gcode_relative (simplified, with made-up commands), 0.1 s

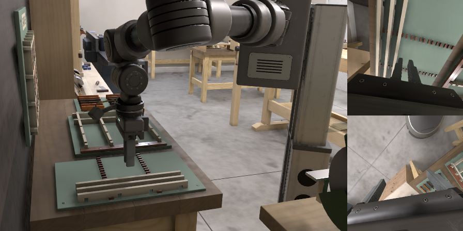R 400 -382 264, 0 0 -100, 0 100 0, 110. L 370 435 54, 0 -1 -100, 51 -86 1, 15. Camera 101 1230 437, 19 -93 -30, -98 -21 4

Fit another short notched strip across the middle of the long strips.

T2 G91 G1 X-2.7 Y5.5 Z-5.4
